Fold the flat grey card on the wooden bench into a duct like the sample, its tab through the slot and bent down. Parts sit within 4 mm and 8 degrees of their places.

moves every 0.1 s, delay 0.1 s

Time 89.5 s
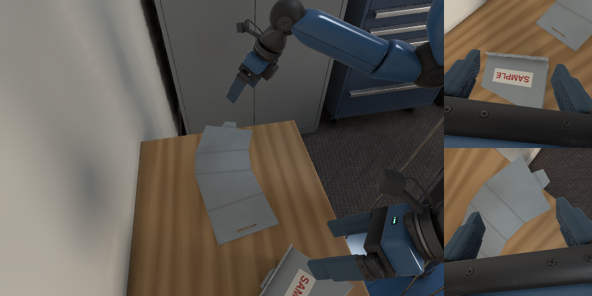C547 R509622414456589512556517581094e608590383 L535614299428567519554537576094e656590292

hold
B499497498
B498489494
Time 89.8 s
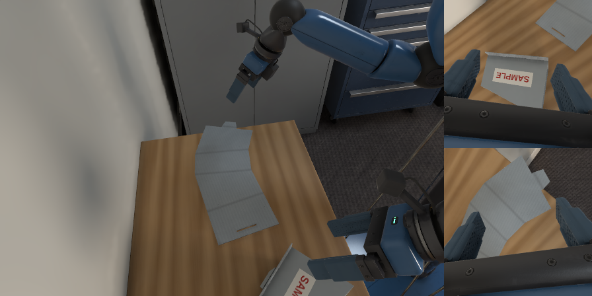C547 R509622414456589512556517581094e608590383 L535614300428567519554537576094e656590292

B496478489
B493469485
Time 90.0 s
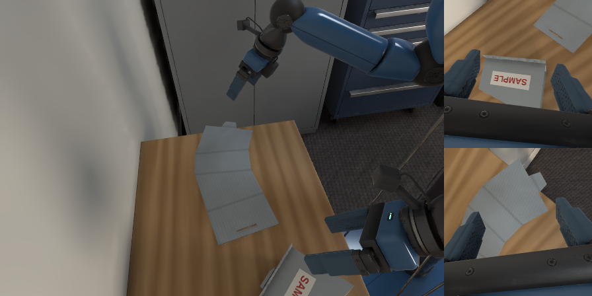C547 R510621418456589513557517580094e608590385 L534614303428566520555536575094e655590294

B491463481
B491460479
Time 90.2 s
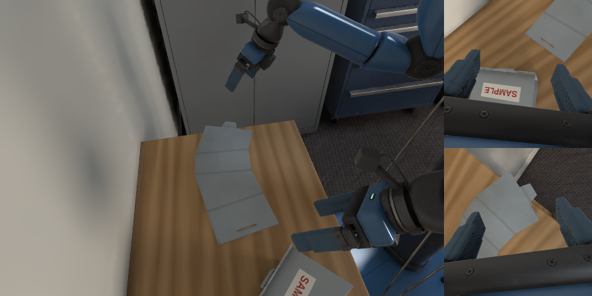C547 R509622432457589514560517578094e606590397 L529614316429566522557537573094e650590304

B492461480
B493466483
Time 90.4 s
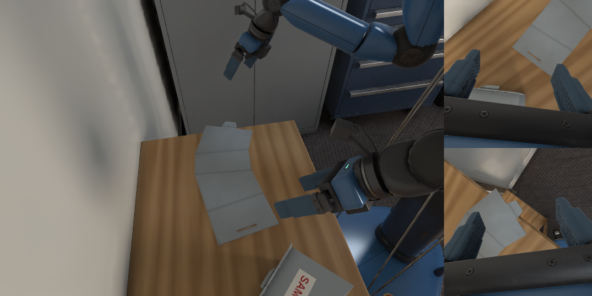C547 R508622447457589515562517576094e605590407 L525614330430567524559537571094e645590312

B494474486
B496484491
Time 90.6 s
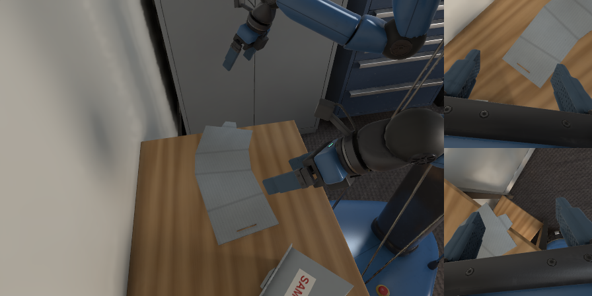C547 R509623456458589516564517575094e604590414 L523614339430567526561537570094e643590319

hold
hold
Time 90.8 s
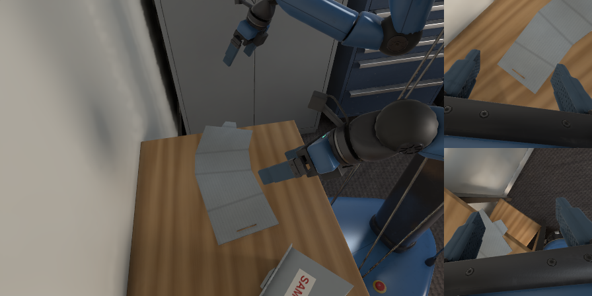C547 R509622458458589516564517575094e604590416 L522614341430567526561537570094e642590320

hold
hold
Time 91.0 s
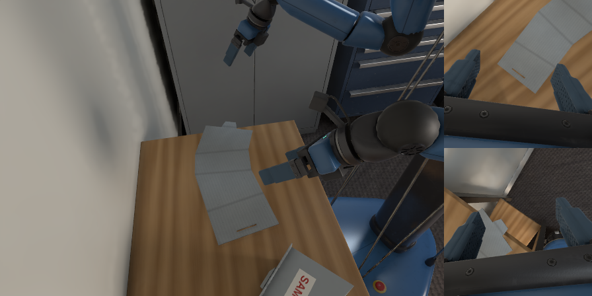C547 R509622457458589516564517575094e604590415 L523614340430566526561537570094e642590320

hold
hold
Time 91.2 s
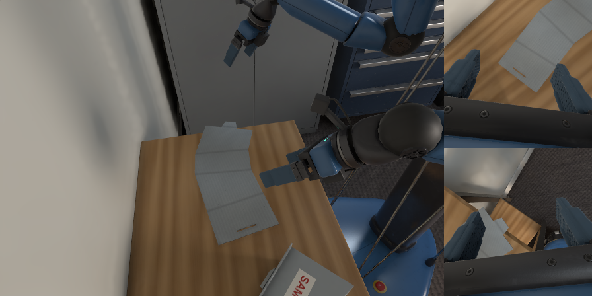C547 R509622456458589516564517575094e604590415 L523614340430566526561537570094e642590320

hold
hold
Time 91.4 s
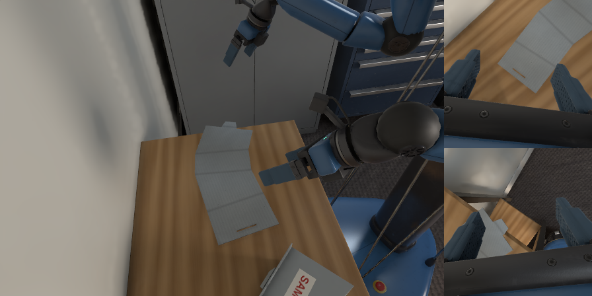C547 R509622457458589516564517575094e604590415 L523614341430567526561537570094e642590320

hold
R500500496499501500460 L500501498499501500460
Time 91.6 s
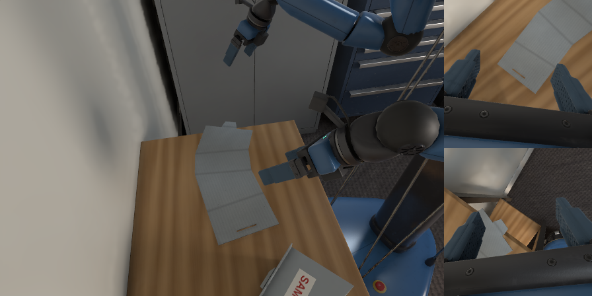C547 R509622457458589516564517575094e604590416 L523614341430567526561537570094e642590320

R499503485496506501460 L499504498495504499460
R498507473491511501460 L498508498490508499460
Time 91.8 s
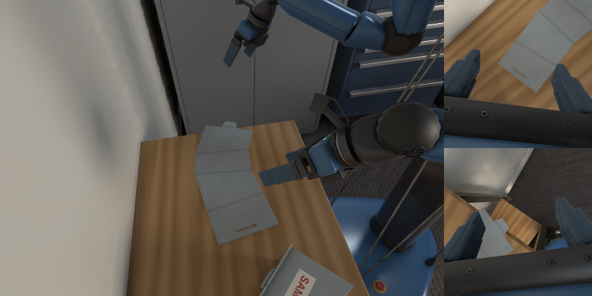C547 R509622456458589516566518573094e604590415 L523615340431567526562538568094e642590320

R497510462487516502500 L497513497485512498500
R496513455485519502500 L497516495482515498460
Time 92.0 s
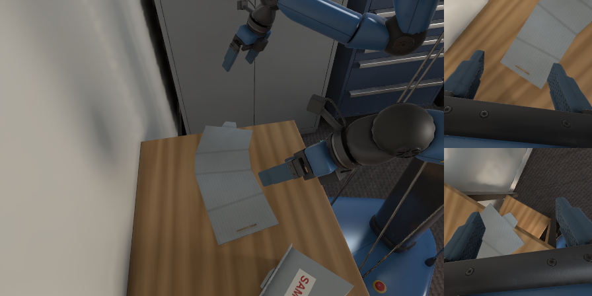C547 R508624449458590513573524564090e606590415 L522617339433570525568543560077e640590320

R495515449483522501460 L498518494481518497460
R495516446481525501460 L497521493479521496460
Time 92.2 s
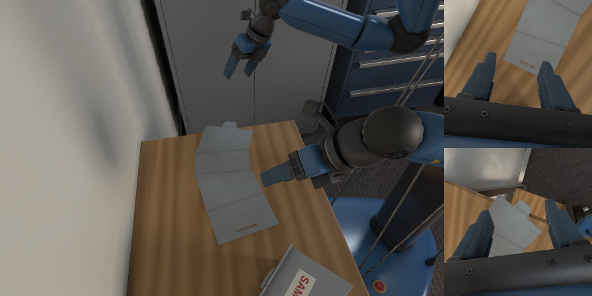C547 R507627438459591509581532549061e608590416 L521621338437574523575550544054e638590320

R495518444479527501460 L497523493478523496460
R495520444477528500460 L497524494478525495460
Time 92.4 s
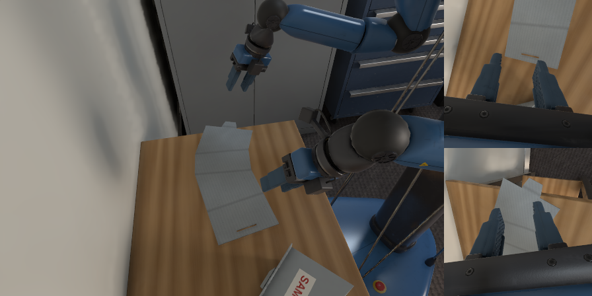C547 R506632423459591503590540520025e609589418 L520627336444581519583553516028e632590320

R495521445476530498500 L498526494478527494472
R496521447476531497500 L498527494479528494500
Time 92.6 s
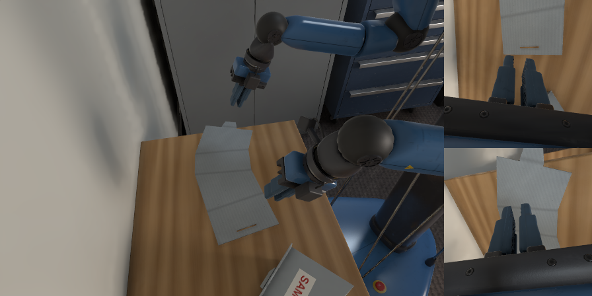C547 R504637411460591496591540492000e607590419 L520633335451586516586550490000e628589321

R496522450476531496500 L498528494480529493500
R496523453476531495500 L499528494481530492500
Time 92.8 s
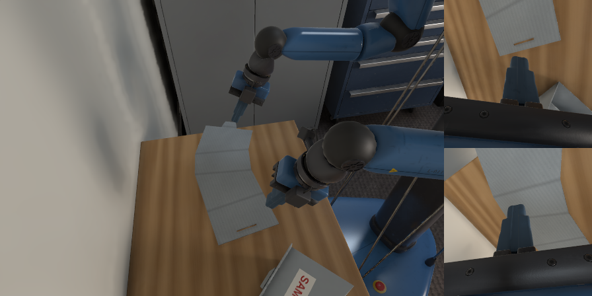C547 R504640403460591491589536471000e607590420 L519637334457589513584545470000e626589321

R496523458477530494500 L499528495483530492500
R497522463478529493500 L500528496484530492500
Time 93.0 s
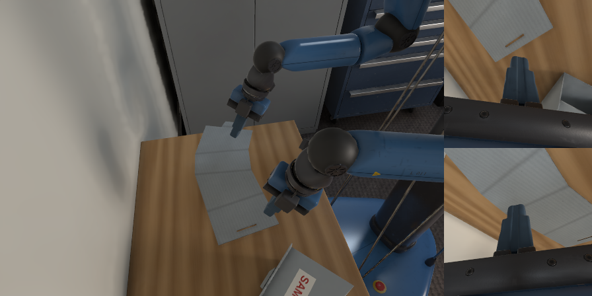C547 R503646393461591485580525446000e604590420 L519644333465593509577534446000e621588321

R497521467479527492500 L500526496486529491500
R498520472480525492500 L500525497488527491500
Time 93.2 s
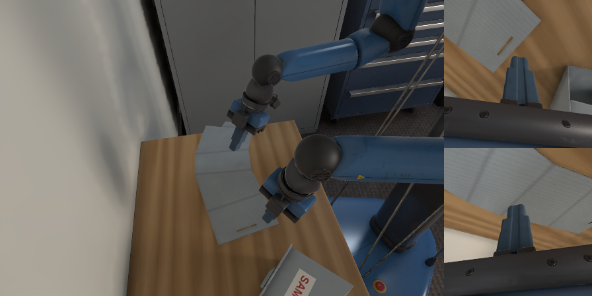C547 R502652383462590477564507423000e600590419 L519652332474597504560519423000e613586322

R498519477482523492500 L501523497490524492500
R498517482485521493500 L501521497492522493500
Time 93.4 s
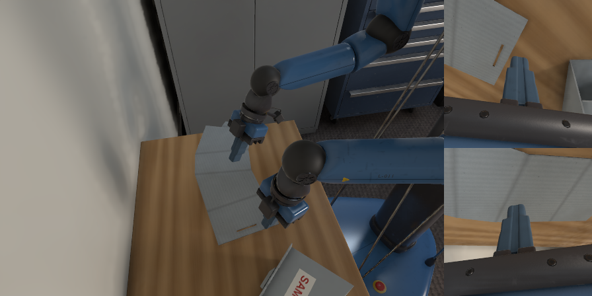C547 R502655379463589473553496415000e599590419 L519656331479598501549512414000e611585323

R498514486487517494500 L501517498494519494500
R500511489490513494500 L501513499496515495500
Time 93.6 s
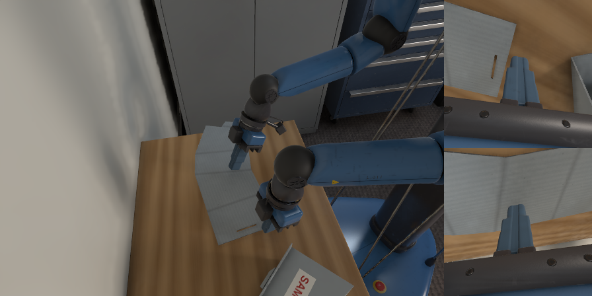C547 R501660375463587468536482409000e597590418 L519661330486599498532503405000e605583324

R500506495494507496500 L500507499498508497500
R500501499498502499500
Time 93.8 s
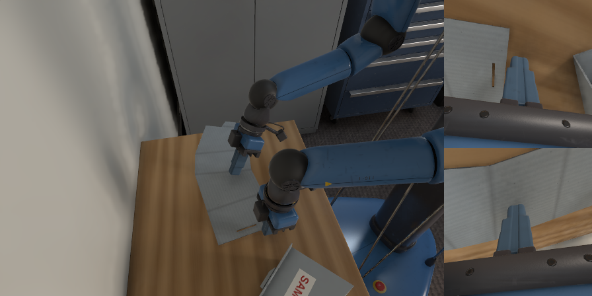C547 R501661373464587466530477407000e596590418 L519663330488599498525501403000e603582324

hold
hold
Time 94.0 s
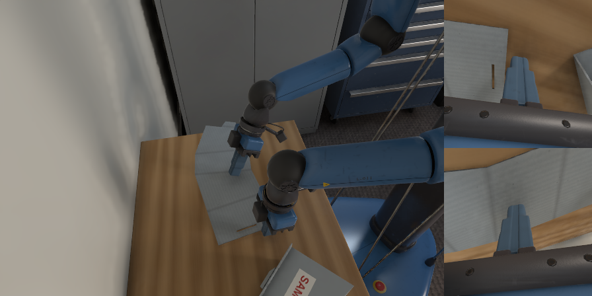C547 R501661373464587466529476407000e596590418 L519663330488599497525501403000e602582324

R500500500 L501500500
hold
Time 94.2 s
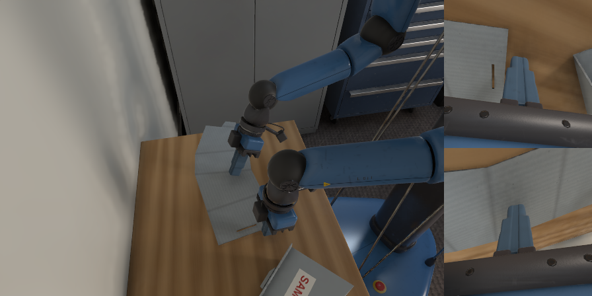C547 R501661373463587466529476407000e596590418 L519663330488599497525501403000e602582324

R500503500 L500504501500500496500
R499509501 L499511503502500489500
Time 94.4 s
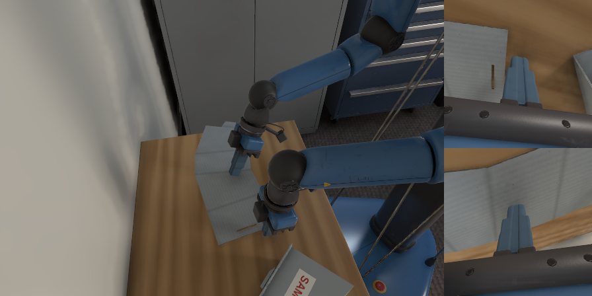C547 R501662373463587466529476407000e595590418 L519664330490600497525500403000e601581324

R499513501 L498513504503500488500
R499512501500501501500 L499509502502500493500
